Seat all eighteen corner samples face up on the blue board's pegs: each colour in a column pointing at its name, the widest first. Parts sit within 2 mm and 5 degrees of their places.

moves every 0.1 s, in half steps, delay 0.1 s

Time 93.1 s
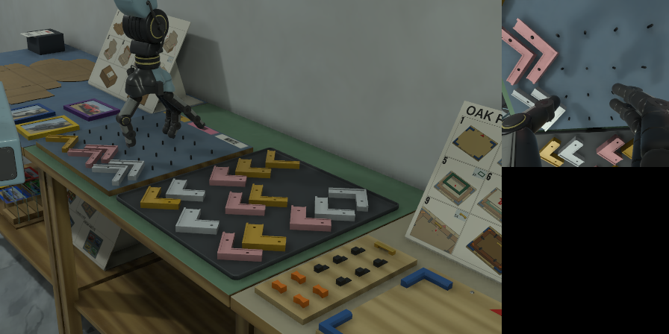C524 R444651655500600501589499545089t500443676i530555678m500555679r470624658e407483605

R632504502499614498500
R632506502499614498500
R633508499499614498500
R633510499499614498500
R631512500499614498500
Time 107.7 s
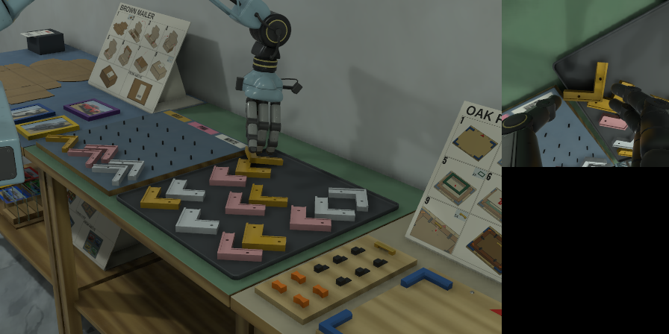C524 R506654655488599491521494402087t500444676i530554678m500554678r470625657e427520623

R524500490509416507500
R526500489511410506500
R526500489513408505500
R528500488513408505500
R526502489515412504500
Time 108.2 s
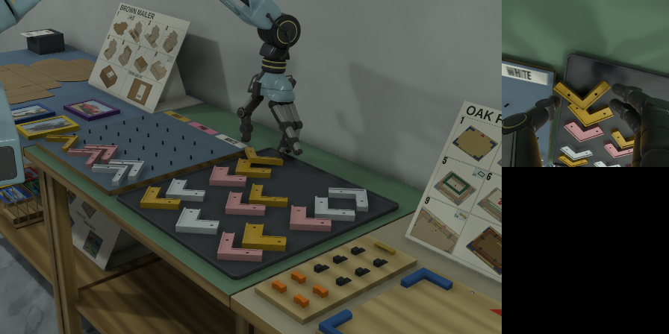C524 R512655652489599490581503441088t500443676i530555678m500555678r470625657e437518616

R522504490515422504500
R519502489514434503500e530488468
R514500492512452502500
R507500495507470501500
R504500498503486501500
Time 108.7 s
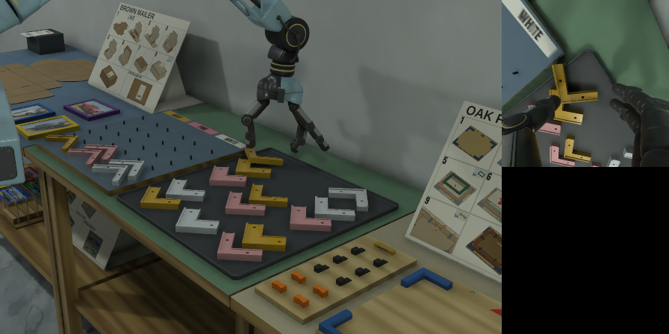C524 R518655650491599495600509502088t500443676i530555678m500555678r470625657e445515608

hold
hold
hold
hold
R500500500500490500500
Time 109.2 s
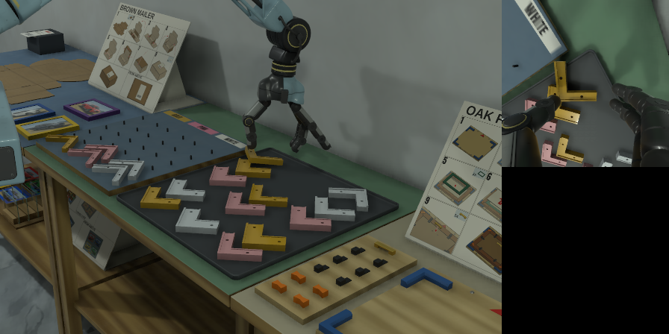C524 R518655650490599496599510508088t500443676i530555678m500555678r470625657e446515607

R499498503500478500500
R495498509501460502500
R493496514501442506500
R490498517500422509500
R491496519501410508500
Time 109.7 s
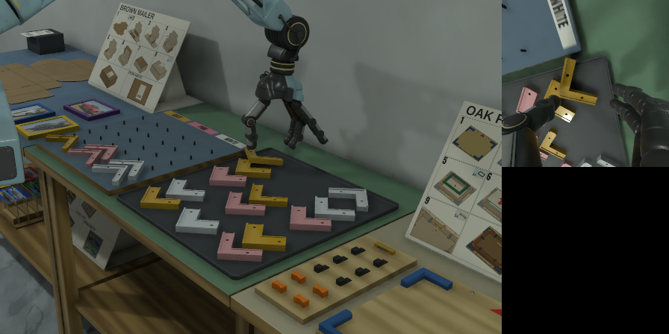C524 R517655652490599493591512540088t500443676i530555678m500555678r470625657e448516606

R489496520504404509500
R489494520504400509500
R491496519505398511500
R490496522507400510500
R490496522509400511500
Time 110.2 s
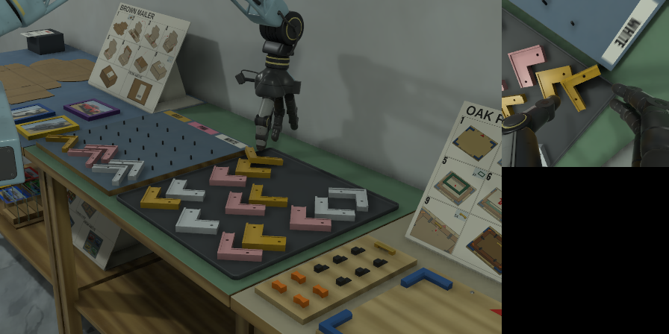C524 R515654657490599487526515595088t500443676i530555678m500555678r470625657e452518603

R489498520512400512500
R488500518513400514500e520504480
R490500517514400513500e523506482
R489500520514402513500e526508474
R491502519516404513500
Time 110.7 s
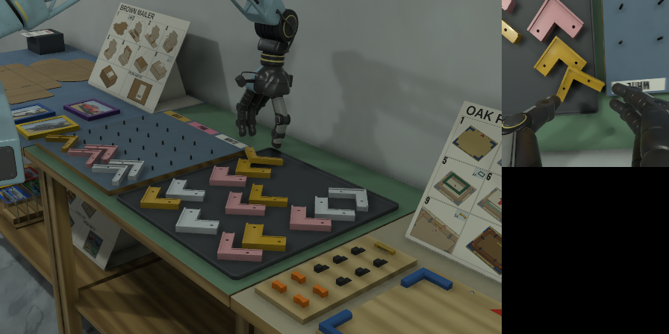C524 R512654662491599489441504581088t500443676i530555678m500555678r470625657e457519598

R491504519519406514500
R491502519519408514500
R492502517516418513500
R495502513516430511500
R496502511513450510500
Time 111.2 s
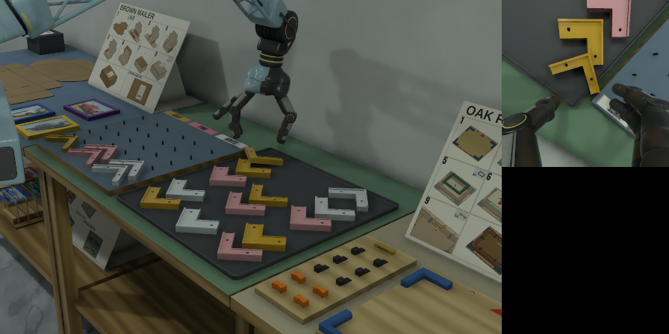C524 R509654667486599494402487514088t500443676i530555678m500555678r470625657e465523590

R498500505509466507500
hold
R498500501503494501500
hold
hold
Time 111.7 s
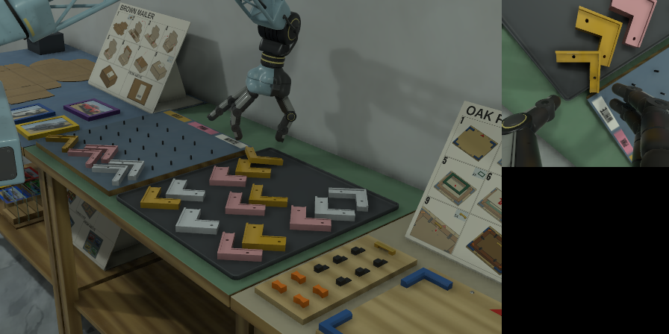C524 R509655668483599496402483492088t500443676i530555678m500555678r470625657e469526587

hold
R485498505498510501500
R467498510498520501500
R436498519498534501500
R409498526498550501500
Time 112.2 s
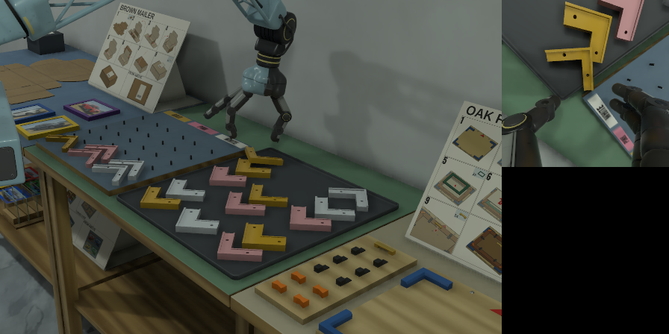C524 R505654670483598497401483501088t500443676i530555678m500555678r470625657e468524588

R381496536496566502500
R363494542496574502500
R355494543494578502500
R354496541494580502500
R357496542494578502500e403444553
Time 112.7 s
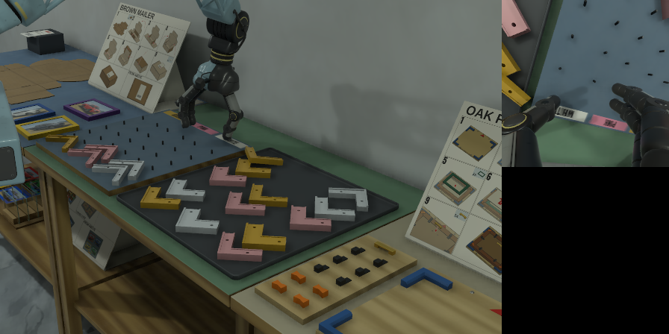C524 R473654679482598505420483558088t500443676i530555678m500555678r470625657e454510595

R361496541494576501500
R369496539496570500500
R380498535496566500500
R388500533496562500500
R392500532494558501500
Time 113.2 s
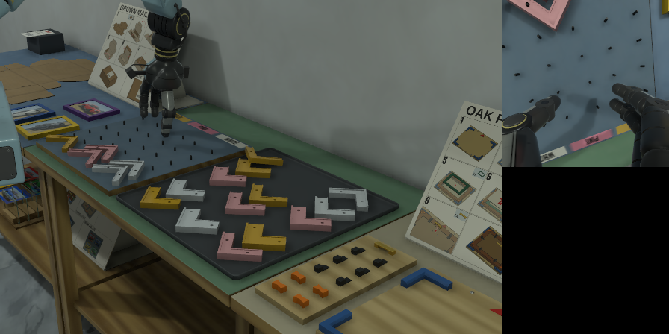C524 R440653689487599511471486595088t500443676i530555678m500555678r470625657e428499609

R395502530493554499500
R400504530495554498500
R400504530495554498500
R400504530495552498500
R402504530493552499500
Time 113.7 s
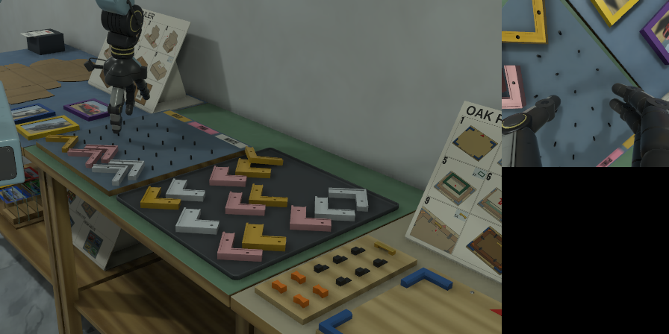C524 R414654697493599510520491598088t500443676i530555678m500555678r470625657e402496619

R402506530492552497500
R403508529494552496500
R402508530494552496500
R402506530494554496500e376530521
R398506531492554497500e375536517
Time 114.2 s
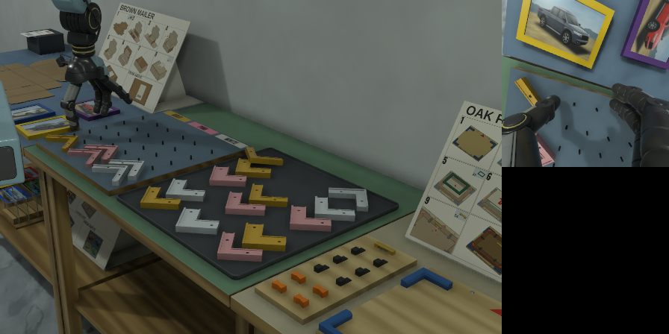C524 R390656705499600506562496578088t500443676i530555678m500555678r470625657e373499627

R407506527494548496500
R434506520495534498500
R465504511497520499500
R489500505
R496500502
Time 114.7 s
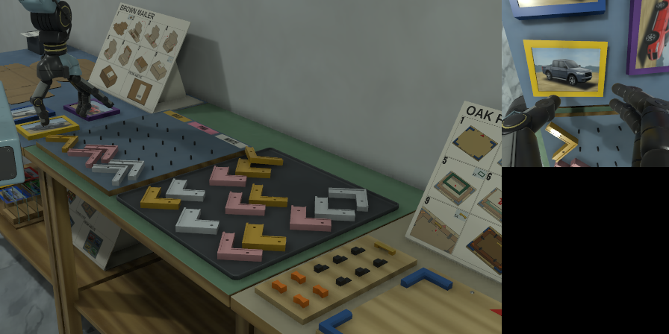C524 R373657710502600502584497555088t500443676i530555678m500555678r470625657e351506629

hold
hold
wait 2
R499496498
R500494500
R500482500
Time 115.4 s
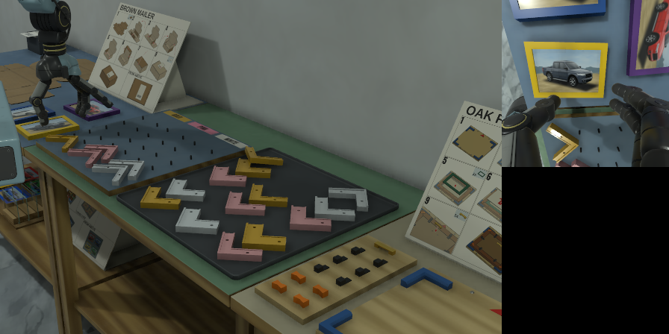C524 R373657710502600502583497555088t500443676i530555678m500555678r470625657e350507629

R504474498500502500500
R515472494500506500500
R531478486500514500500
R561488476500528500500
R589496464500540500500
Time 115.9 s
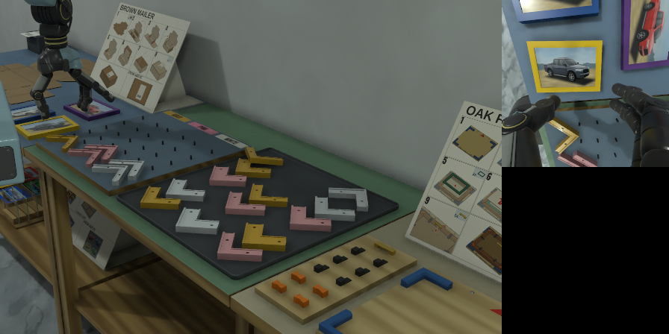C524 R376652709502600502586497551088t500443676i530555678m500555678r470625657e351503627

R616500452500552500500
R633500445500558500500
R644500440500564500500
R648500440498566501500e550500505
R650500439498568501500e551506506
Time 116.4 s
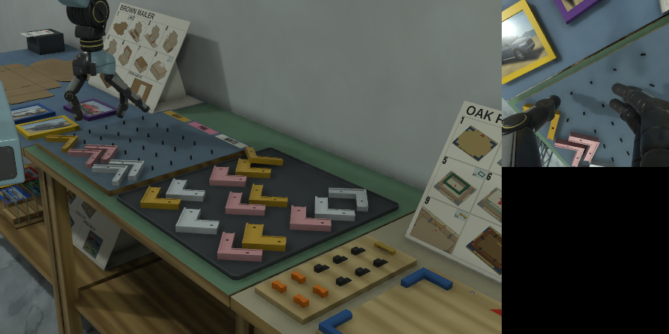C524 R404652697503600501600497509088t500443676i530555678m500555678r470625657e362500627

R648500440499566498500
R649500437499566498500
R649500437499566498500
R650502439500568500500
R648504438500568500500
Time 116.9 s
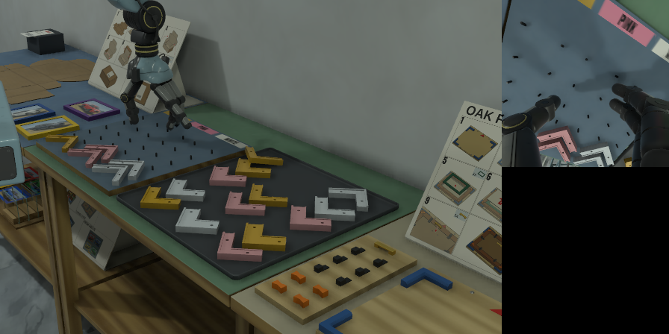C524 R442652682503600499587497451088t500443676i530555678m500555678r470625657e377502628

R649504437500566500500
R649504437499566498500e575540511
R646504439499564498500e575546511
R638504442500562500500e577548506
R624504449500556500500
